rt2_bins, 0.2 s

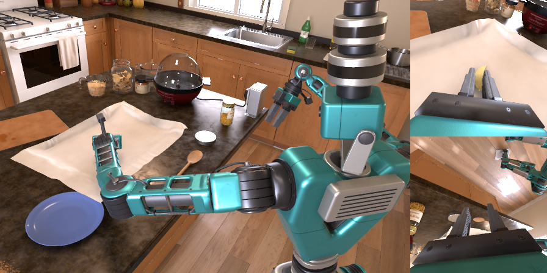R 506 -84 143, -11 44 -89, -99 -9 8, 40. L 638 515 25, 87 -7 -50, -8 -100 0, 20. Camera -408 508 700, 80 -29 -53, -28 -96 9

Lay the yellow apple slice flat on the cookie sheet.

0 128 128 128 128 128 128 147 128 128 128 128 128 128 202
